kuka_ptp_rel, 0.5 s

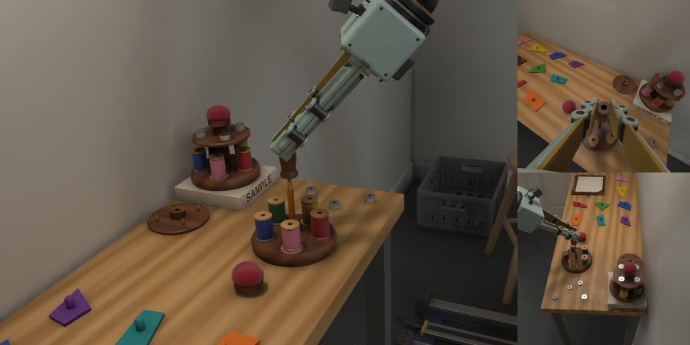R joints 29 48 109 -117 28 -30, 764 -570 185, 27 -63 -73, -92 -39 0, 25. Torso joints 160. Camera 1490 -179 487, -78 -48 -39, -49 87 -9

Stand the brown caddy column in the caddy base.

PTP_REL {A1 0.04, A2 1.14, A3 -0.15, A4 -1.65, A5 0.46, A6 1.83}
GRIP(15.8)
